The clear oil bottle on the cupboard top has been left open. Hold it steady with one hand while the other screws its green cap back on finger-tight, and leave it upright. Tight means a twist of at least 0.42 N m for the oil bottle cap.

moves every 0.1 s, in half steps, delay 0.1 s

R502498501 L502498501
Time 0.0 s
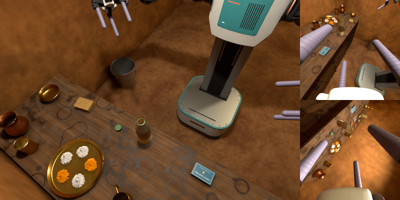C557 R454618422533547418591461514116e486638540 L589623319407531522509461592116e728607362

R501502494500500504500 L494502504
R498508484500498509500 L482508505497498501500
R496520463499494517500 L463520510494496499500
R492532442499492528500 L439532515489492500500
R489542425501488538500e468444484 L421540516485490500500
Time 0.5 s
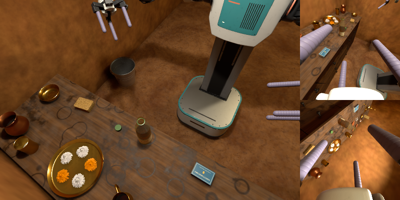C557 R453623414530552420595473518116e483633538 L581627321407532518507465593116e725603358

R489550415503486543460e461422479 L411544518485490500500
R490552413502484545460e459416469 L409546519482492501500
R489552415502484545460 L411546518482492501500
R489552419504482545462 L414544517484492502500
R489550424504480545500 L419542517483492504500
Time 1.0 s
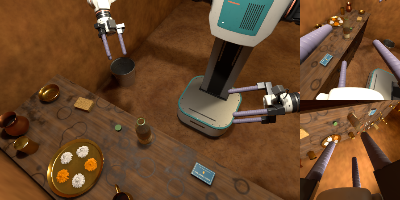C557 R450636392520564425594508532069e474615531 L558639325406533508501478598116e712594347

R491550426505480544500 L421540516483492504500
R492548429507480544500 L424540515485492504500
R490550432510478543500 L425538513484494506500
R490552432511476544500 L423540512484492506500
R490556432512472547500 L422540510486490507500e415544465
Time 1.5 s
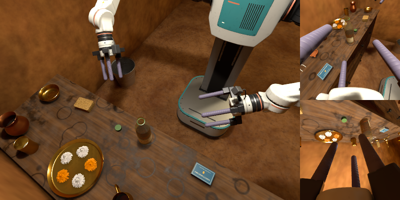C557 R446651372507575434575539553064e466590512 L536651329405531498495493600116e692597334

R490558432516468548500 L419542511485490509500e409548469
R490562432518466549500e496466378 L418544508487488510500
R491564435522462551500e500488378 L420544504492486509500
R490570441526460551500e505504378 L420546503494480508500
R492568444529458549500e508516381 L422546499497476507500
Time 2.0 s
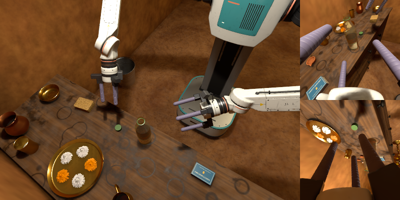C557 R443671352488586450525551582064e465579475 L511665330404522482483502598116e661613326

R492566453530456546500e515516385 L429546493500474504500
R494560463528460541500 L441542490504474502500
R498540475522470529500 L460530491504482502500
R501522487514482519500 L476518494
R503508497507492509500 L493506497
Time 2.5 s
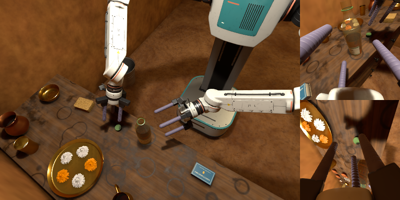C557 R440685343474590465484532593064e469581453 L496675328408521467466500594116e642621327

hold
hold
hold
hold
hold
R504494502
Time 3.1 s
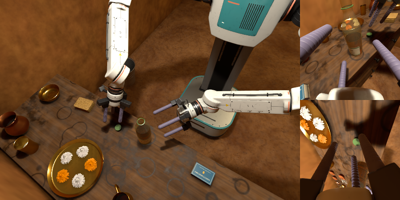C557 R441686343474590466482531594064e470581452 L496676328408521467466500594116e641621328

L504496502
hold
hold
hold
R503500499503500497500 L496502498
R505504498507500494500 L489508495
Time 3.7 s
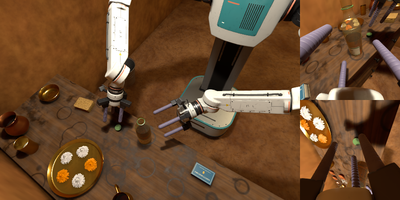C557 R441685343474590466482531594064e470581452 L496675328408521467466500594116e641621327

R507512494516500489500 L479516489
R510518491522500484500 L470522485
R513526490526500481500 L460528483
R512532492528500480500 L454528480
R511534496526500481500 L453522484
